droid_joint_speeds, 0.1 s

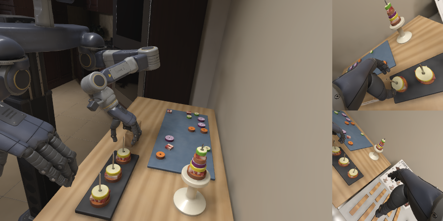R joints 76 82 -42 82 90 -102 -24, 443 -433 273, -1 1 -100, 88 48 0, 96, tips 15 -12 123, 21 106 124, 4 106 125, -13 107 122, -28 104 102. L joints -4 100 -100 99 66 -98 121, 414 -57 109, 0 0 -100, -95 -32 0, 53, tips 15 -12 124, 23 -80 125, 6 -81 126, -10 -40 61, -22 -41 55. Torso joints 583. Base. Camera 716 -625 542, -24 88 -42, 94 32 12

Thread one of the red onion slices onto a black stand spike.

[-0.01, 0.01, 0.00, 0.00, 0.00, 0.00, 0.01, 0.00, 0.000, 0.000, 0.000, 0.000, 0.000, 0.000, 0.000, 0.000, 0.000, 0.000, 0.000, 0.000, 0.000, 0.000, 0.000, 0.44, 0.35, 0.35, 0.14, 0.27, -0.07, -0.38, 0.46, 0.000, 0.000, 0.000, 0.000, 0.000, 0.000, 0.000, 0.000, 0.000, 0.000, 0.000, 0.000, 0.004, 0.007, 0.012, -0.002, 0.000, 0.000, 0.00]
